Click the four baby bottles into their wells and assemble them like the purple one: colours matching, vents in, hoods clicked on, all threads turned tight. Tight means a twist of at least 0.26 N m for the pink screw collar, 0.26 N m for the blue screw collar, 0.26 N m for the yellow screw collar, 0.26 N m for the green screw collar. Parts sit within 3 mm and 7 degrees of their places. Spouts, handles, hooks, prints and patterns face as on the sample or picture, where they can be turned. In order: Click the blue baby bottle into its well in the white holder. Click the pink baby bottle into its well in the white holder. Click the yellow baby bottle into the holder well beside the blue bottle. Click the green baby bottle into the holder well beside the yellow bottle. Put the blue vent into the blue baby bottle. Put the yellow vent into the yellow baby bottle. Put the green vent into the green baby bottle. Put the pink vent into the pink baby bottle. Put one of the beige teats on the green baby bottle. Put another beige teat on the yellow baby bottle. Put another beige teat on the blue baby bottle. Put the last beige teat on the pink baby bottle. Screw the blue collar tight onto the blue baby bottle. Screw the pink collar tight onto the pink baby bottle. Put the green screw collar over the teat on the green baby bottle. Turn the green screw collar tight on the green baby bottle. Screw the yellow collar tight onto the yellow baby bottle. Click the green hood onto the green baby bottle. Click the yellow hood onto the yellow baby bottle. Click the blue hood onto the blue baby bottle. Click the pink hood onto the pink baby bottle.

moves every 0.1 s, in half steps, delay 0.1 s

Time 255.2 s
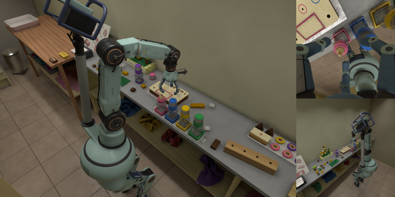C542 R525706493500600500471500404070t500457646i537522646m462522646e456614448

R471528604502486501500
R470528606502486501500
R470528606502486501500
R471528604503484500500
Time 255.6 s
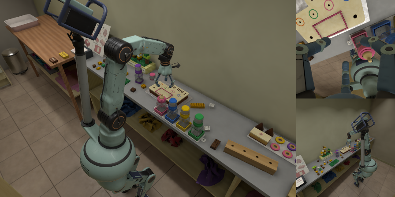C542 R519711513500600499480499402071t500457646i537522646m462522646e463617457

R471528604503484500500
R471526604502486501500
R473526603502486501500
R471528604503486500500
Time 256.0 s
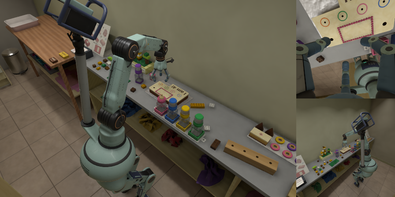C542 R512718539500600499492499400071t500457646i537522646m462522646e469623470

R471528604503486500500
R471528604502488501500
R471528604502490501500
R473530606503490500500
